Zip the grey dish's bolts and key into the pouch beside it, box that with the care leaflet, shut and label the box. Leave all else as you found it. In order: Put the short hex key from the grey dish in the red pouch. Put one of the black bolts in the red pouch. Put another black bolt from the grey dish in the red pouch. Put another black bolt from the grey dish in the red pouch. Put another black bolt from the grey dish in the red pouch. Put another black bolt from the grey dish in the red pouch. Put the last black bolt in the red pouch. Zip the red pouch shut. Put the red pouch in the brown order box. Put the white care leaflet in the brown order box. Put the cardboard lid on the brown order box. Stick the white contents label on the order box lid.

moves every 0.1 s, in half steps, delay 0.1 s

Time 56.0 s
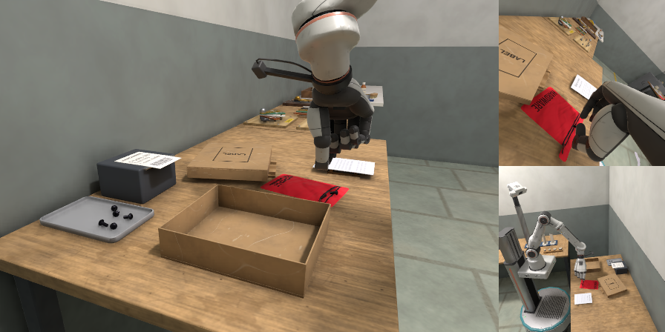C519 R539553406506600494541503591003t524549655i525585657m509562605r486557594l470555585e590412347

R444476487475470497500
R444480487476470499500
R447484486478468500500
R449484487479468501500
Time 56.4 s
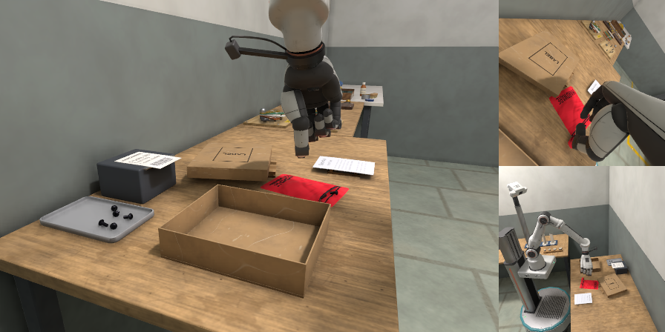C519 R526548402512597478520519596003t525549655i525585657m509562605r486557594l470555585e589413348

R449488487481468502500
R449490487481466502500
R449492487481466502500
R451492487482466505500
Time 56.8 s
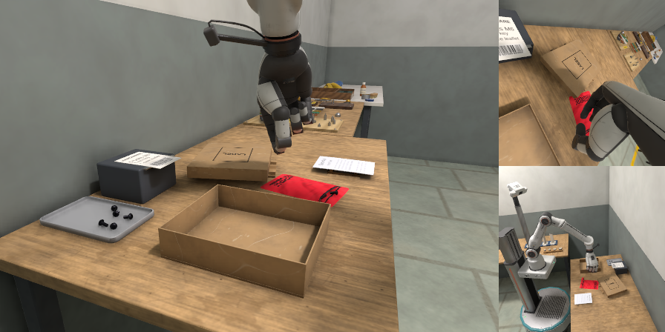C519 R515545399519593469495533594003t525549655i525585657m509562605r486557594l470555585e585415350

R451494486484466506500
R453496486487466505500
R451498486486466506500
R454500485488466507500
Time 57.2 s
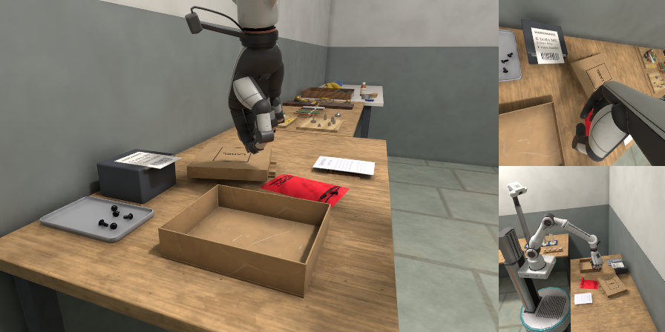C519 R504544396526590464470543585003t525549655i525585657m509562605r486557594l470555585e581419352

R454500485489466508500
R454502485489466508500
R456502485489466508500
R457504484490464511500
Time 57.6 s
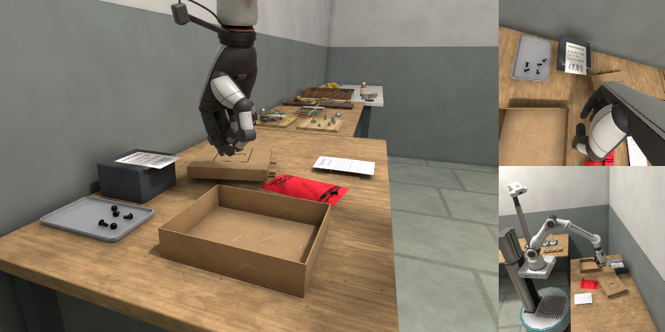C519 R494544392532588465447548570003t525549655i525585657m509562605r486557594l470555585e576423354

R457504484492464512500
R457504484493466510500
R457506484494466513500
R459508485494466513500
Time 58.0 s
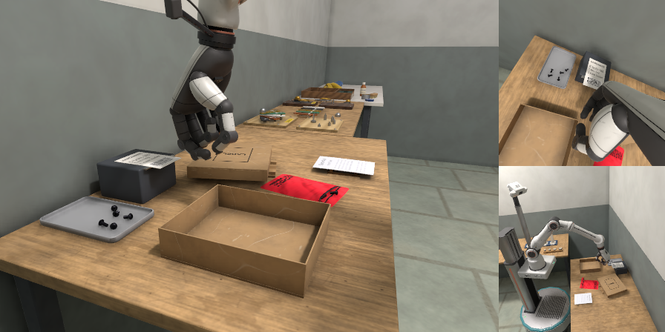C519 R483545389535588469427547549003t525549655i525585657m509562605r486557594l470555585e572427356

R459508485496466513500
R459510485496466513500
R459510483498466514500
R459512483498466514500
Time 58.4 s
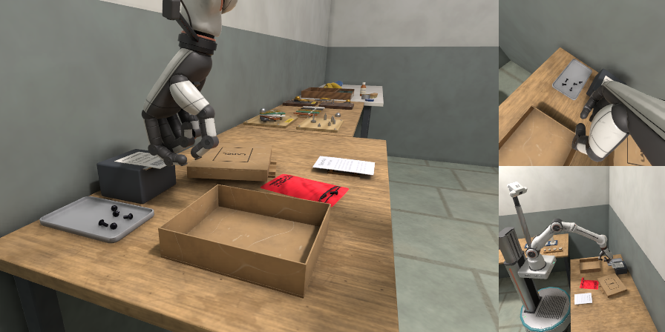C519 R474546386535591477412540526003t525549655i525585657m509562605r486557594l470555585e567433357

R459512483497466516500
R461516484498468517500
R461516484500468518500
R459518483501466516500
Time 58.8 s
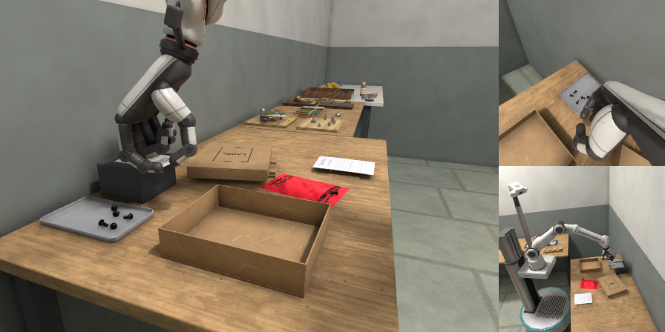C519 R464549383530594485405530501003t525549655i525585657m509562605r486557594l470556585e563438358

R459520483500466518500
R461522484502468519500
R461522484504470520500
R462526482504468520500
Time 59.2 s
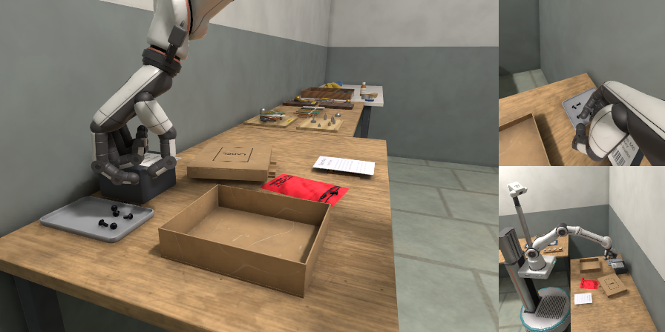C519 R454554379521598494405519476003t525549655i525585657m509562605r486557594l470556585e558445358

R461532484504468520500
R463534484504470520500
R471530486503476517500
R478522490502484514500
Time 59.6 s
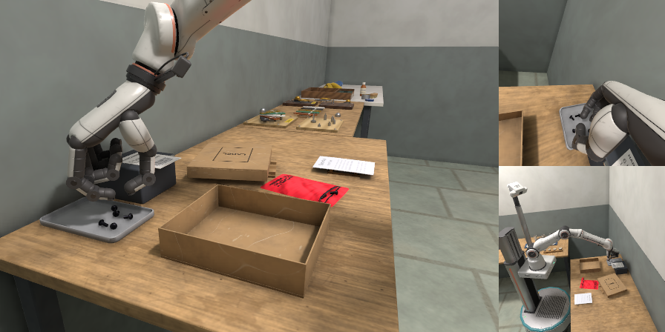C519 R444560376508600501411507454003t525549655i525585657m509562605r486557594l470556585e554453359

R489514495501492507500
hold
hold
hold
